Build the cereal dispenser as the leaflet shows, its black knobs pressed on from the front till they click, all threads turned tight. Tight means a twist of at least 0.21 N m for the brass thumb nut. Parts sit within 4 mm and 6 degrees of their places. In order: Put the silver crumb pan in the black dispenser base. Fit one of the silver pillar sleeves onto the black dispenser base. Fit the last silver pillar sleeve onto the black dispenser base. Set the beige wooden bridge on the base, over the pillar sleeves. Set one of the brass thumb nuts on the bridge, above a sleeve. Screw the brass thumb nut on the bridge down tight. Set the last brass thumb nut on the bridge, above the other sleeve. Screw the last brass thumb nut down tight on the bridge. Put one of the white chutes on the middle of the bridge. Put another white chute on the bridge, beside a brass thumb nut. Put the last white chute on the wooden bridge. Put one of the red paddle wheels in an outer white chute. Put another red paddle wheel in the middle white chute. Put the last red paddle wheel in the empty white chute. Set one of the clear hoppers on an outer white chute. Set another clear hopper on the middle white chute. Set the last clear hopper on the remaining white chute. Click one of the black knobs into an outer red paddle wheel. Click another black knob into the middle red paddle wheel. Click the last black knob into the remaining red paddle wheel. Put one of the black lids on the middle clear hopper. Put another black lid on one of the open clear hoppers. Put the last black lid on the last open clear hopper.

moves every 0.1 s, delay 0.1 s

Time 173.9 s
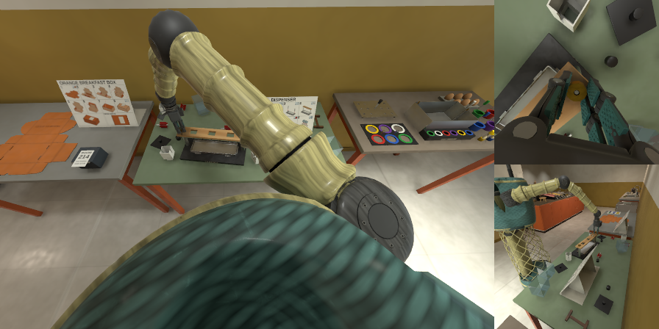C557 R399683430498600500469499595032e458545361 E466557

R500500500500482499500e508500506
R500500500501456499500
R500500499501444500500
R500500499500442500500
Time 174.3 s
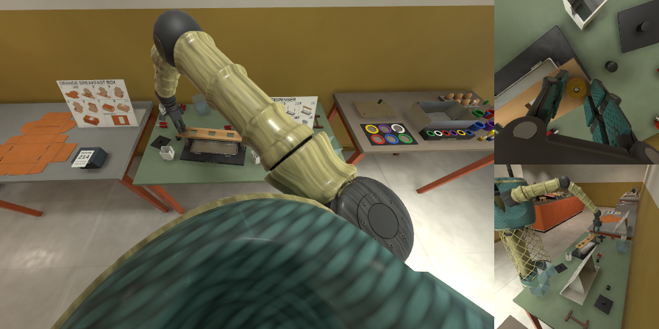C557 R399683430499600501435499576038e460545363 E466557

R500500499500443500500
R500500499500442500500
R500500499501442500500e520505516
R500500500501443500500
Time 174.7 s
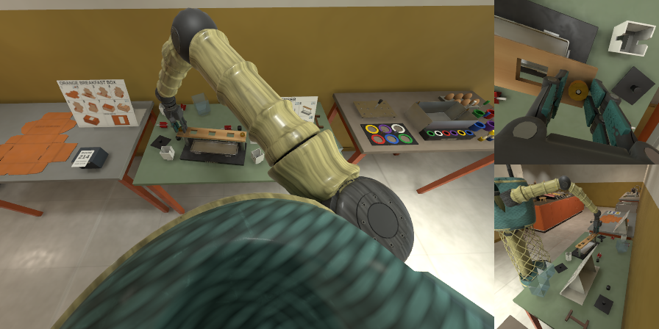C557 R399683430499600500400499498038e468546369 E466557

R500500499500443500500
R499500499500442500500
R500500500501443500500e518509513
R500500500501445500500
